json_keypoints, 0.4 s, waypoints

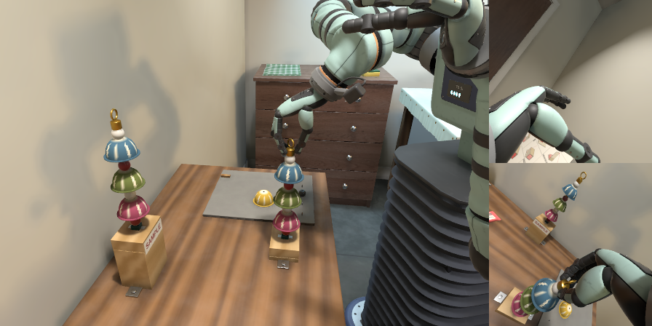R 523 75 239, 0 0 -100, 89 -45 0, 9, tips 11 28 105, 21 50 106, 5 49 105. L 546 315 475, 94 -35 1, -33 -88 -34, 81, tips 13 10 103, 18 -89 104, 3 -90 105. Base. Camera 690 601 483, -13 -88 -45, -99 16 -1
{"right": {"points": [523.0, 75.0, 358.8, 510.3, 81.7, 238.8, 535.7, 68.7, 238.8], "thumb": [11.4, 28.4, 104.5], "index": [20.9, 50.3, 105.9], "middle": [4.8, 48.7, 104.6]}, "left": {"points": [433.3, 357.7, 474.3, 529.1, 271.1, 457.9, 562.2, 359.7, 492.2], "thumb": [12.7, 10.3, 103.3], "index": [17.8, -89.0, 104.3], "middle": [3.4, -89.5, 105.3]}, "base": [0.0, 0.0, 0.000]}

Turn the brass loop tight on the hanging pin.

{"right": {"points": [522.9, 74.7, 358.7, 505.1, 76.8, 238.7, 540.5, 72.4, 238.6], "thumb": [12.0, 24.3, 104.6], "index": [20.9, 54.6, 106.1], "middle": [4.8, 53.6, 104.5]}, "left": {"points": [433.4, 357.8, 474.2, 529.2, 271.3, 457.7, 562.3, 359.8, 492.2], "thumb": [12.7, 10.2, 103.3], "middle": [3.4, -89.4, 105.3]}, "base": [-0.1, -0.1, -0.001]}
